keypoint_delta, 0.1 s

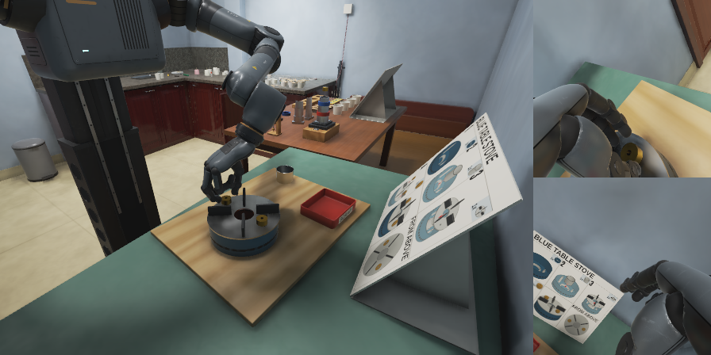R 69 -133 503, 0 100 0, 83 0 -56, 96, tips 17 -13 122, 29 106 123, 6 107 125, -18 107 121. L -100 325 531, 0 100 0, 87 0 49, 28, tips 17 -24 124, 26 -69 125, 6 -69 124, -13 -40 67. Camera 424, 0 47 88, 100 1 0

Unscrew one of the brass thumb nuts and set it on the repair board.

R500500500 L501512501492500496506500504t500494500i500505500m500504500r500500500
